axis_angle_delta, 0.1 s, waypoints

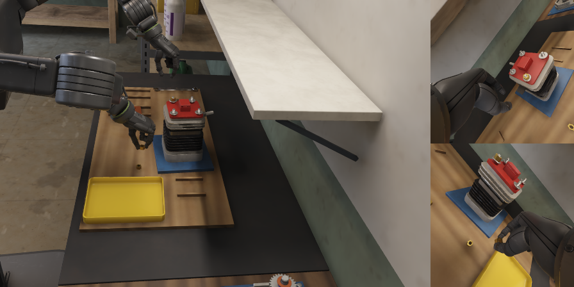R 442 -104 115, 0 0 -100, 99 13 0, 3, tips 13 29 104, 13 50 105, 5 38 53, -8 35 47, -18 35 42. L 531 102 238, -1 1 -100, -92 39 1, 10, tips 12 -23 105, 12 -56 106, 5 -36 62, -8 -34 56, -18 -33 50. Base. Camera 370 -1063 751, 24 81 -54, 97 -22 10

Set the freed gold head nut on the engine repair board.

right position: -0.9 0.0 -7.2; rotation: 0.10 -0.13 0.99 1.5; gripper: 0.0; thumb: 0.2 1.3 -0.4; index: 0.2 -1.0 -0.3; middle: 0.0 0.0 0.0; ring: 0.0 -0.1 0.1; little: 0.1 -0.1 0.1
left position: 1.1 -6.1 -0.8; rotation: -0.06 -0.06 -1.00 6.5; gripper: 1.0; thumb: 0.0 0.0 0.0; index: 0.0 -0.1 0.0; middle: 0.0 0.0 0.0; ring: 0.0 0.0 -0.1; little: 0.0 0.0 0.0
base: 0.0 0.0 0.0
